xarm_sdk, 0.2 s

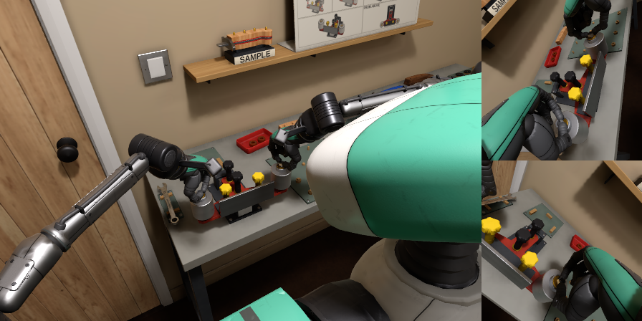R 471 -91 132, 0 0 -100, 99 11 0, 0, tips 18 36 106, 18 59 107, 6 44 67, -10 40 59, -21 40 53. L 478 131 132, -1 0 -100, -69 72 1, 0, tips 19 -36 106, 19 -55 108, 7 -44 66, -10 -40 59, -21 -40 54. Base. Camera -24 263 627, 71 -34 -62, -46 -88 -5
right.set_servo_cartesian([470.8, -90.9, 131.8, 179.8, -0.2, 96.2])
right.set_gripper_position(1)
right.move_thumb(17.7, 36.1, 105.6)
right.move_index(18.4, 58.6, 107.3)
right.move_middle(6.2, 43.7, 66.5)
right.move_ring(-9.8, 39.9, 59.1)
right.move_little(-21.2, 39.8, 53.1)
left.set_servo_cartesian([478.3, 131.4, 131.8, 179.5, -0.1, -136.3])
left.set_gripper_position(0)
left.move_thumb(18.9, -35.7, 105.9)
left.move_index(18.8, -54.7, 107.9)
left.move_middle(6.7, -43.5, 66.3)
left.move_ring(-9.9, -40.0, 59.1)
left.move_little(-21.3, -39.6, 53.7)
base.move(0.0, 0.0, 0.0)

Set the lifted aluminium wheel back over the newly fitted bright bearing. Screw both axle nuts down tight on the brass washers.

right.set_servo_cartesian([470.4, -90.0, 131.7, 179.9, -0.2, 69.9])
right.set_gripper_position(0)
right.move_thumb(18.5, 44.8, 101.0)
right.move_index(19.8, 48.1, 101.9)
right.move_middle(6.1, 43.7, 64.1)
right.move_ring(-9.8, 41.0, 57.0)
right.move_little(-20.8, 39.8, 52.3)
left.set_servo_cartesian([481.5, 132.9, 132.3, 180.4, 0.0, -160.9])
left.move_thumb(18.5, -45.2, 101.2)
left.move_index(21.0, -45.0, 101.6)
left.move_middle(6.7, -43.5, 64.2)
left.move_ring(-9.9, -40.5, 57.9)
left.move_little(-21.2, -40.5, 52.3)
base.move(0.0, 0.1, 0.0)
